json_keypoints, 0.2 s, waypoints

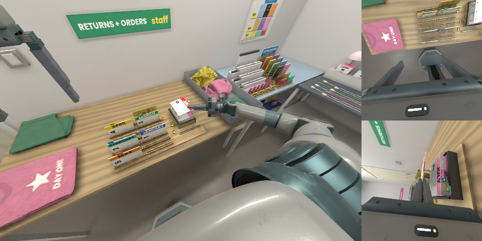R 613 -356 937, 62 77 -15, -6 -15 -99, 2. L 461 153 1279, 0 0 -100, 0 -100 0, 128. Base. Camera 124 -38 1463, 59 -31 -75, -46 -89 0
{"right": {"points": [538.5, -447.7, 955.8, 613.7, -353.8, 948.4, 612.4, -357.2, 926.5]}, "left": {"points": [461.8, 153.3, 1399.3, 461.5, 79.5, 1279.2, 461.4, 227.5, 1279.5]}, "base": [0.0, 0.0, 0.000]}

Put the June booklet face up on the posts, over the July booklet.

{"right": {"points": [538.5, -447.7, 953.7, 613.7, -354.0, 945.5, 612.5, -357.0, 925.4]}, "left": {"points": [461.5, 153.6, 1399.4, 461.3, 79.7, 1279.3, 461.3, 227.7, 1279.5]}}
